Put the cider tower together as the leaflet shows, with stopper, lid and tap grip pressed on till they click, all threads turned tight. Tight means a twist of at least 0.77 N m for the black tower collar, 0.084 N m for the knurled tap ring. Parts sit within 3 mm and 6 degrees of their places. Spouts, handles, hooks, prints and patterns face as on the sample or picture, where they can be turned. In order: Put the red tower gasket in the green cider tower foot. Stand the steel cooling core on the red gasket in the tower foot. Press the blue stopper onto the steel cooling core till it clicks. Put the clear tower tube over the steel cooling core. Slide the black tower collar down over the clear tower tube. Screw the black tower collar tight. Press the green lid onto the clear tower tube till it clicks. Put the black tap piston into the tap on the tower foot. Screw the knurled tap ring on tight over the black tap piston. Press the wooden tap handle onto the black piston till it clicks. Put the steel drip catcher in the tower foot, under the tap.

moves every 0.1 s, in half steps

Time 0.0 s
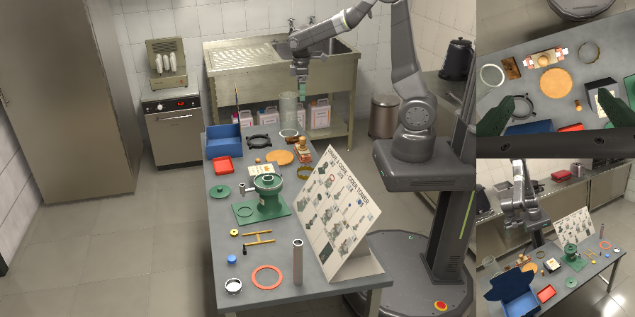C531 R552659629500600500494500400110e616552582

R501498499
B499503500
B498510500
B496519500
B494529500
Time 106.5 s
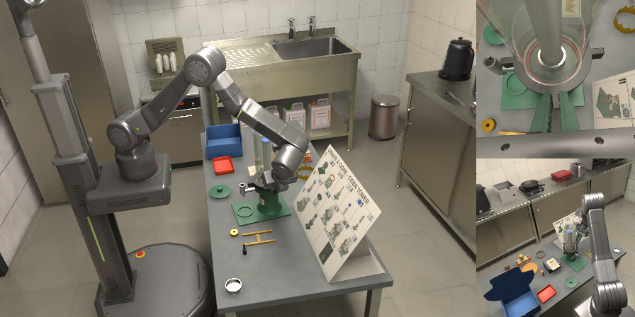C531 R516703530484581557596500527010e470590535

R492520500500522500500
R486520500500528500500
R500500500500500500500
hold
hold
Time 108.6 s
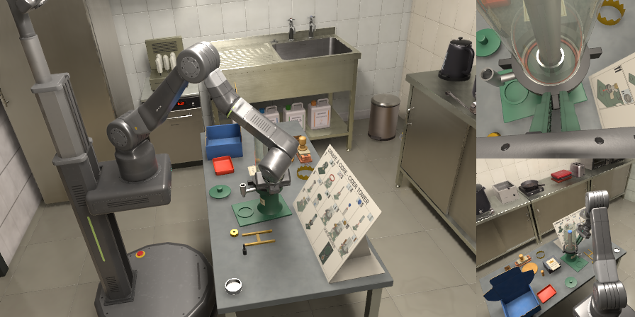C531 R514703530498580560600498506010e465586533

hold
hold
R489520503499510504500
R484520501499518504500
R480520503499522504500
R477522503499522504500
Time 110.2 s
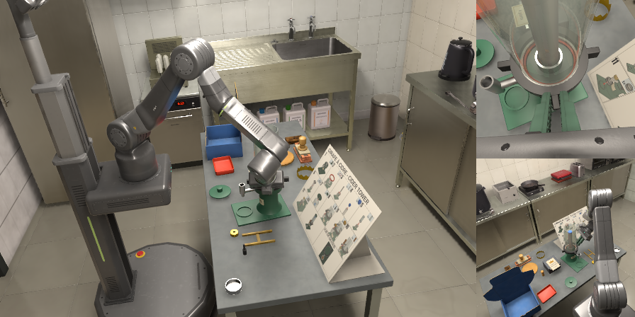C531 R512703530507579561600498492011e461583531

hold
R497500503500502500500
hold
hold
R496486493499502501500
R495474483500500503500
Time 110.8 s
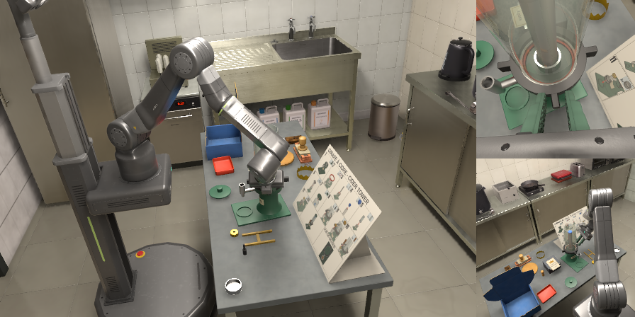C531 R512702529508579560599498490024e461582532

R489466480500500503500
R479468484
R456474498497496500500
R432482510497492500519
R409486524492482500500
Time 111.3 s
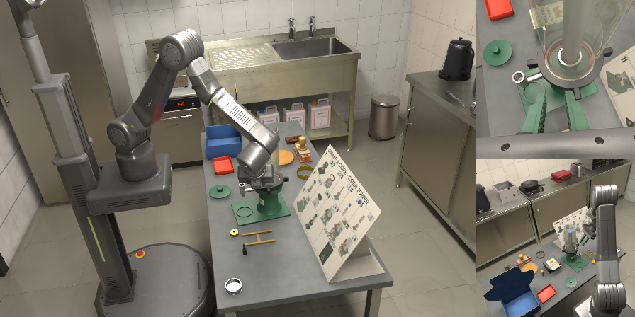C531 R500694527504581559600499494024e454576532

R392492535486470500500
R389504552480460500500
R393516565479452498500
R408530578476446495500
R424540585475446494500
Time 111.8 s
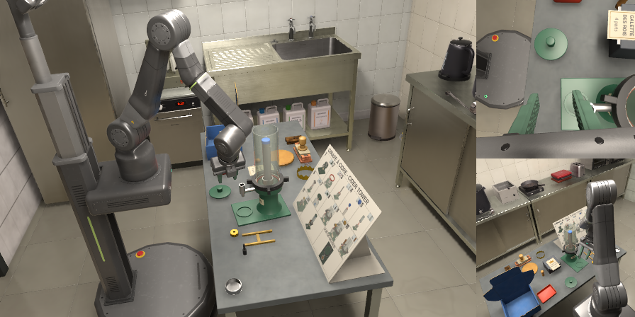C531 R473698543486591540594499535043e445565546

R438550591479446493500
R449554594483448491500
R462560593486456491500
R475562592489464491500
R489562578493474493500
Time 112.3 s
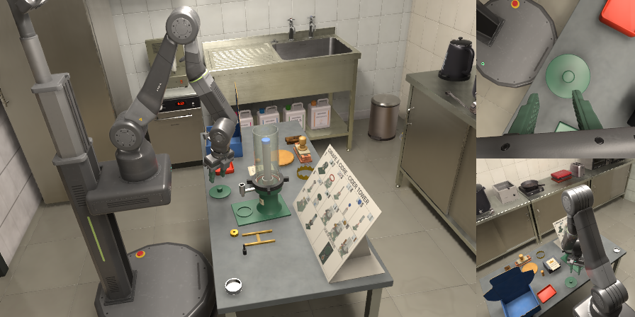C531 R463714568481596519571500570043e452567569

R499558559496486496500
R502550534499494499500
R501536516
R501518504501500499500
hold
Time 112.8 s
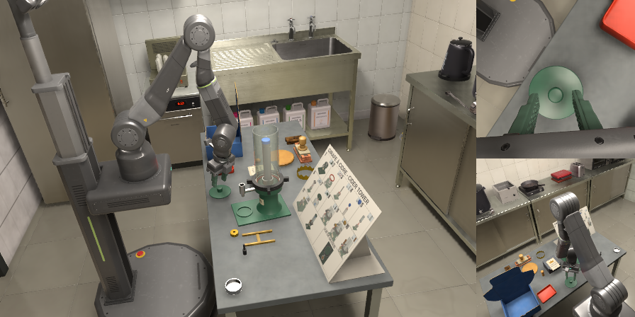C531 R463724575481597517568500573043e462576578

hold
hold
R497500500
R497504500
R497512500500502500500
R497524500
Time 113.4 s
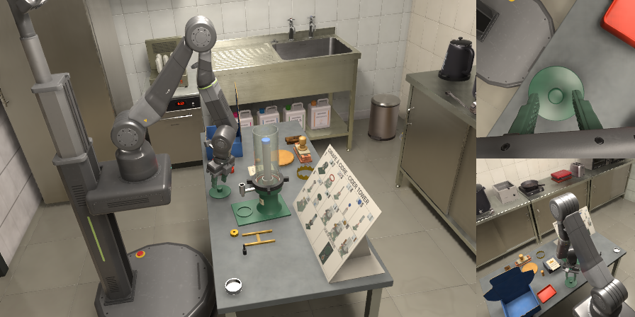C531 R463726575482597517569500573043e464577578

R497532500
R499532501
R499526501
R497516500
hold
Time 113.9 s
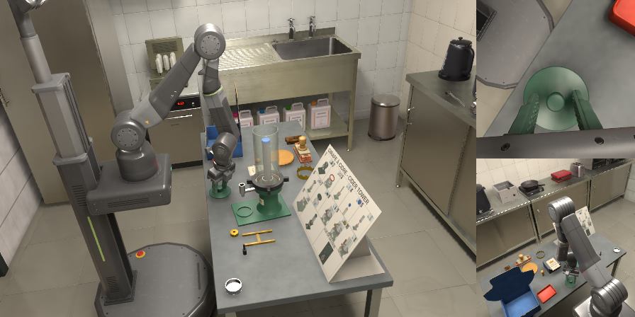C531 R463733575481597517569500573043e470584579

hold
R500498500500500500460
R500498500500500500460
R500498500500500500460
hold
R497500500
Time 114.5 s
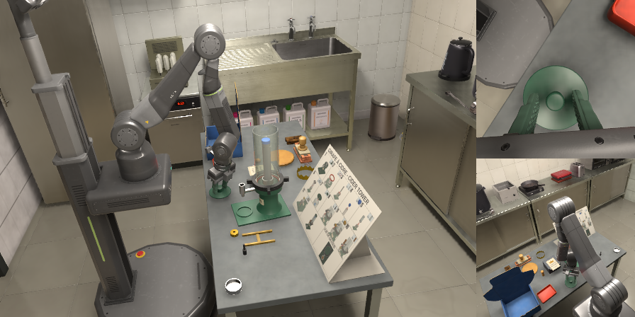C531 R463733575481597517569500573043e470584578

hold
R497500500500500500469
hold
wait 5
R500480500
R501460499
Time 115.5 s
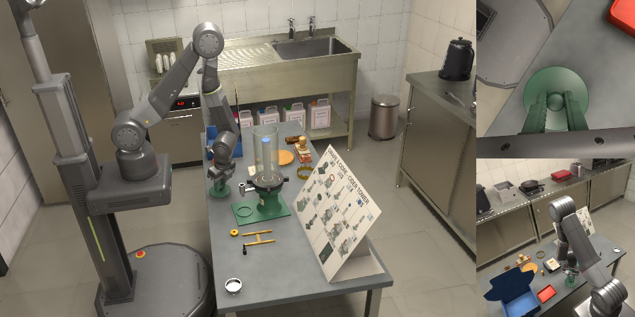C531 R463730575481597517569500573022e469582578

R506434494500498500500
R514414489500494500500
R521394485499488499500
R527382482497482497500
R529376481497474497500
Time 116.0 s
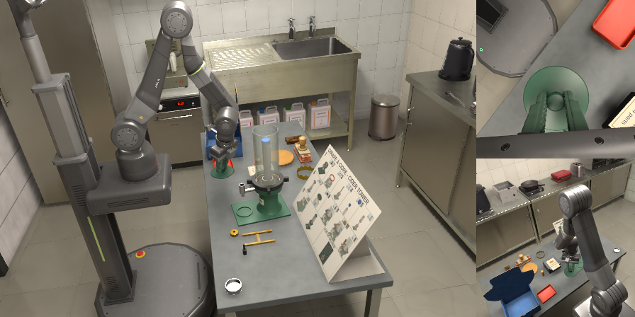C531 R469704571481597514560500580022e447563575

R530376479497468497500
R531378478497464497500
R534378478499460496500
R537378478499460499500
R540380475500460500500
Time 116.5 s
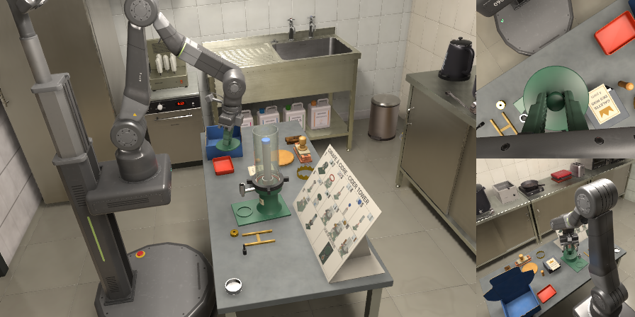C531 R478670565480598506530500596022e422552571

R544382471500460503500
R550386468501460504500
R560394464501464504500
R570406457500466506500
R576434454500472506500
